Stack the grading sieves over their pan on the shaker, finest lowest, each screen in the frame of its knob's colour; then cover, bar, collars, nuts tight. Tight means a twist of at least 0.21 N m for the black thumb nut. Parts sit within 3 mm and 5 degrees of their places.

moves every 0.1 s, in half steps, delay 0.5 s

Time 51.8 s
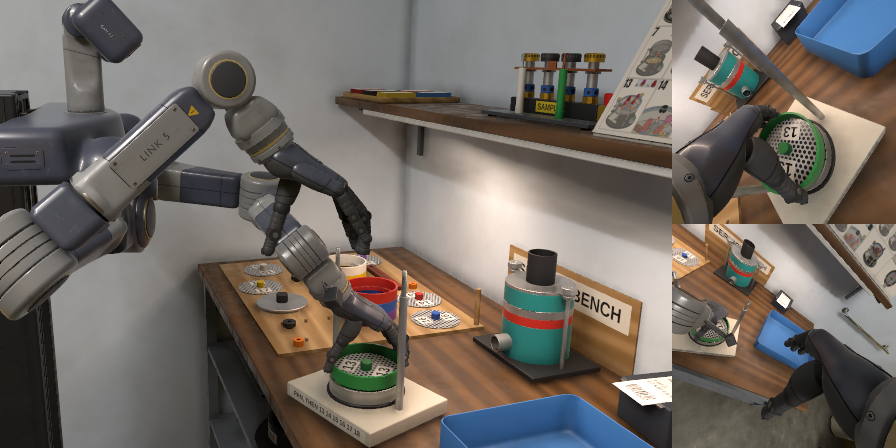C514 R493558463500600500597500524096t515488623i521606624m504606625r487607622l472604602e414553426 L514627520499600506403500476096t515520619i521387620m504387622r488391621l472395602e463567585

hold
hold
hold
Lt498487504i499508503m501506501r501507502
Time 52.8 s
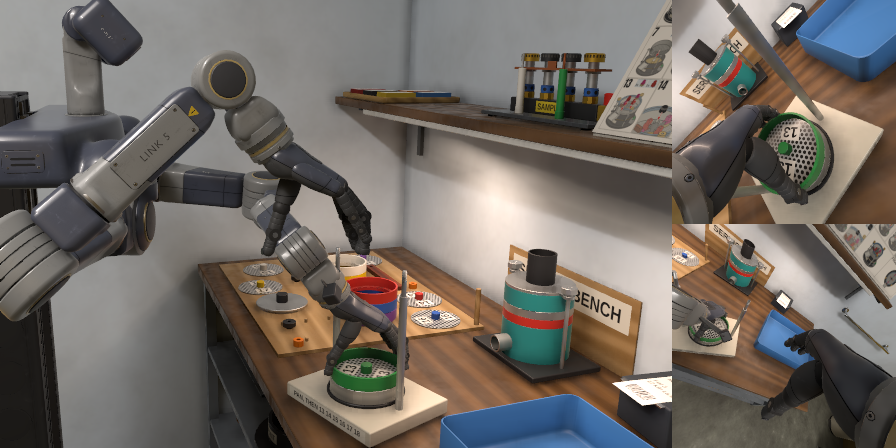C514 R493558463500600500597500524096t515488623i521606624m504606625r487607622l472604602e414554426 L514628521500600499403500476096t515521619i521387620m504387622r488391621l472395602e464567590

L497454500t500504497r500491493
L497470500i499499500l500496496
Lt502500500l499496496
hold
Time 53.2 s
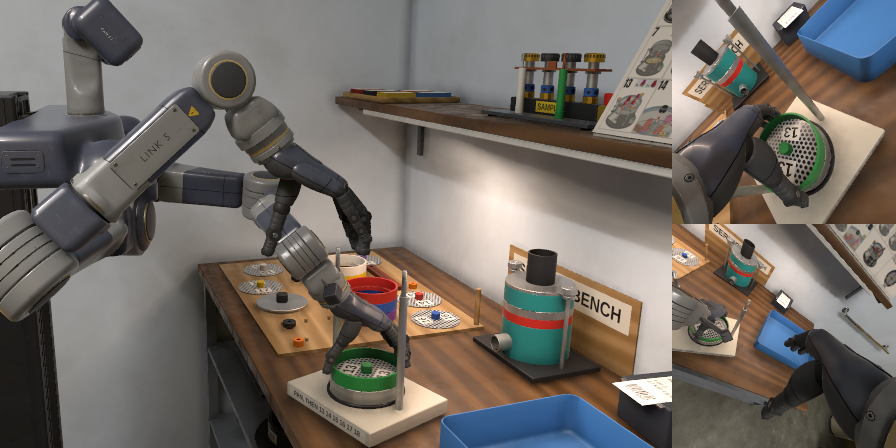C514 R493558463500600500597500524096t515488623i521606624m504606625r487607622l472604602e414554426 L515626521500600500403500475096t515524617i522384617m504384620r488388619l472393601e464567589

Lm500501500
L497498503l499496497
hold
Ll499497497
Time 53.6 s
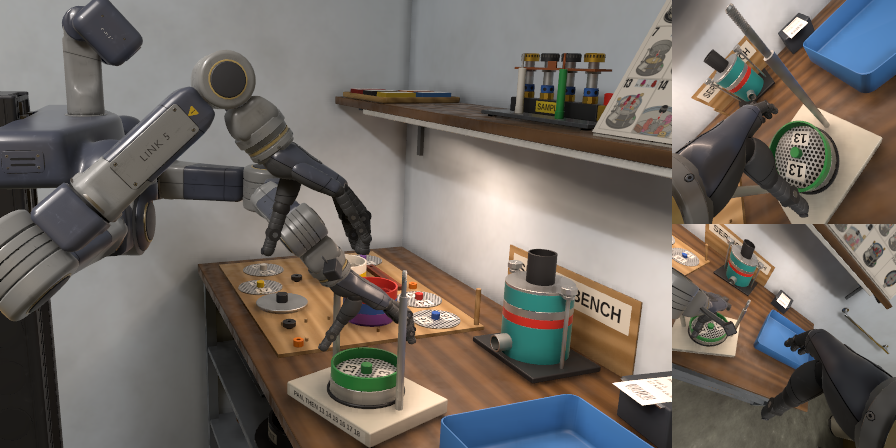C514 R493558463500600500597500524096t515488623i521606624m504606625r487607622l472604602e414554426 L514618521500600500403500475096t514530613i521377613m504376614r488377611l472385594e464563590

hold
L498494501500502500500t500496503i500506504m500504503r500504503l501503503
L501472507t500489507i500514509m500512508r500512508l501510509
L505446512500504500500t500488507i500514509m500512508r500512508l501511509e503470513
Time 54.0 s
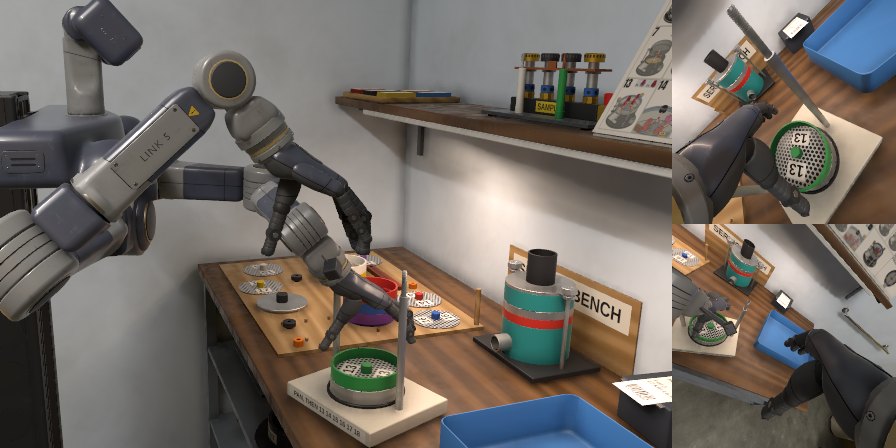C514 R493558463500600500597500524096t515488623i521606624m504606625r487607622l472604602e414554426 L514618521500600500403500475096t515530613i521377613m504377614r488377611l471382592e464563590

L507420518500506500500i500513507m500512507r500512507l500511508e503456516
L507402521500506500500i500514504m500511504r500512504l500509506e499448521
L508394522500508500500t500497502i500513502m500511502r500511502l500509506
L509392524500508500500t500495503i500509501m500510501r500512501l501507504
